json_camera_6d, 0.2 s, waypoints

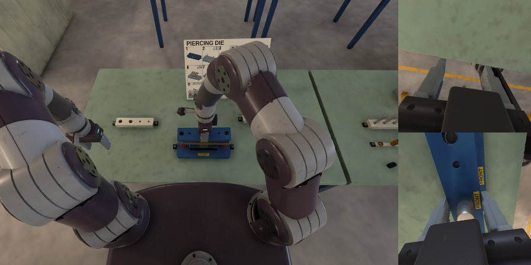R 22 -1 821, 0 48 88, 1 88 -48, 56. L -384 49 747, 0 49 87, 100 -1 0, 63. Base. Head -1 61. Camera 1733, 0 -48 -88
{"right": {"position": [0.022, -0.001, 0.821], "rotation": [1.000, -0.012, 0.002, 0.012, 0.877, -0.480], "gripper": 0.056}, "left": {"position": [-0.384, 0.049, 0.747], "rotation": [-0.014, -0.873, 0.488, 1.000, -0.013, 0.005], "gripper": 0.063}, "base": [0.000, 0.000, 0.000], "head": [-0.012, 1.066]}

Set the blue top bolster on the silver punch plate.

{"right": {"position": [0.020, -0.004, 0.818], "rotation": [1.000, 0.006, -0.003, -0.007, 0.880, -0.475], "gripper": 0.046}, "left": {"position": [-0.383, 0.050, 0.746], "rotation": [-0.015, -0.873, 0.488, 1.000, -0.013, 0.009], "gripper": 0.063}, "base": [0.000, 0.000, 0.000], "head": [-0.013, 1.066]}
